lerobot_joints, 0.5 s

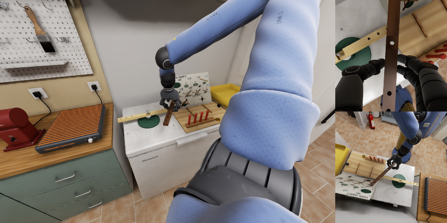R joints -8 131 0 135 -64 4 -66, 519 -571 163, 15 -31 -94, -87 -49 2, 24, tips 0 -24 176, 15 22 178, -15 22 178. Torso joints 606. Base. Head -49 35. Camera 111 -74 589, 54 -61 -58, -75 -66 0
{"j1.pos": -7.9, "j2.pos": 130.8, "j3.pos": 0.5, "j4.pos": 134.7, "j5.pos": -63.6, "j6.pos": 3.7, "j7.pos": -66.5, "grip.pos": 16, "thumb_x.pos": 0.0, "thumb_y.pos": -24.0, "thumb_z.pos": 175.9, "index_x.pos": 15.2, "index_y.pos": 22.2, "index_z.pos": 178.1, "middle_x.pos": -15.2, "middle_y.pos": 22.2, "middle_z.pos": 177.7, "t1.pos": 606.0, "forward.pos": 0.0, "left.pos": 0.0, "turn_left.pos": 0.0, "pan.pos": -48.6, "tilt.pos": 35.1}

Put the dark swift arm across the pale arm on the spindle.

{"j1.pos": -16.1, "j2.pos": 132.5, "j3.pos": 9.0, "j4.pos": 132.8, "j5.pos": -57.3, "j6.pos": 1.7, "j7.pos": -80.6, "grip.pos": 6, "thumb_x.pos": 0.0, "thumb_y.pos": 1.6, "thumb_z.pos": 164.9, "index_x.pos": 15.2, "index_y.pos": 1.2, "index_z.pos": 170.1, "middle_x.pos": -15.2, "middle_y.pos": 2.1, "middle_z.pos": 170.6, "t1.pos": 606.1, "forward.pos": 0.0, "left.pos": 0.0, "turn_left.pos": 0.0, "pan.pos": -48.5, "tilt.pos": 35.1}
